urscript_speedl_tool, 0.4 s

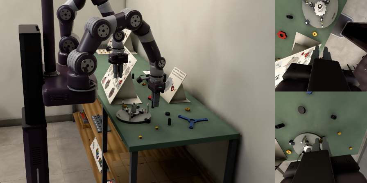R 117 657 1643, 1 100 0, 36 0 -93, 12. L -85 559 1796, 0 100 0, -87 0 -49, 17. Base. Camera 756, 1 34 94, 100 -4 0

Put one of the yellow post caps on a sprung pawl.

speedl(in_tool([-0.077, -0.175, 0.025, -0.01, 0.01, 0.10]), a=5) # right
rq_move(255) # right
speedl(in_tool([-0.001, 0.000, 0.000, 0.00, 0.00, 0.00]), a=5) # left
rq_move(210) # left
set_base([0.000, 0.000, 0.000])
